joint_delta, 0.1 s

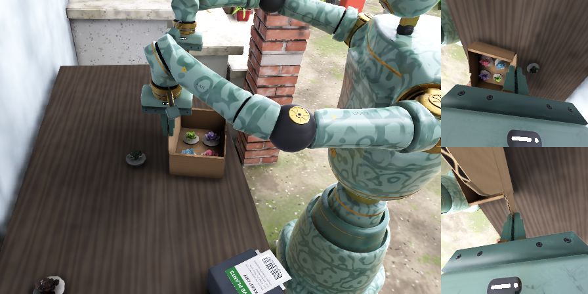R joints 113 19 -104 52 -100 102 -89, 645 -160 194, 2 14 -99, 100 -3 1, 2. L joints 99 16 -69 49 125 -124 -11, 648 154 195, 1 -13 -99, 100 5 0, 3. Torso joints 275. Base. Camera 547 836 721, -3 -77 -64, -100 -2 8

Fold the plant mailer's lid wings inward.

R502513505528495491565503 L500506496512502504524503 B500500500
